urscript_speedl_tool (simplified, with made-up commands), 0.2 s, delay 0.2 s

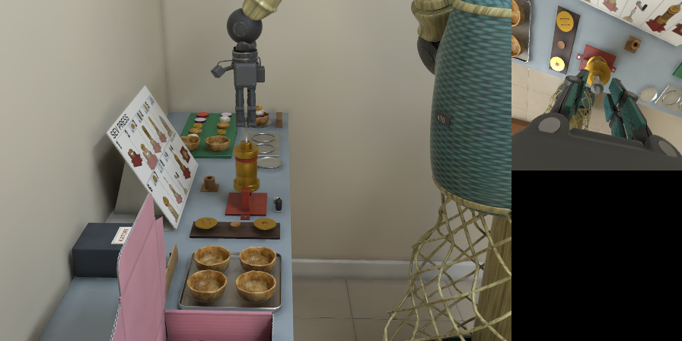R -29 478 1443, 0 100 0, -2 0 100, 38. Base. Camera 735, 0 40 92, 100 1 0

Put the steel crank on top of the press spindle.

speedl(in_tool([-0.175, -0.002, -0.091, -0.03, 0.25, -1.02]), a=5)
rq_move(168)
set_base([0.000, 0.000, 0.00])
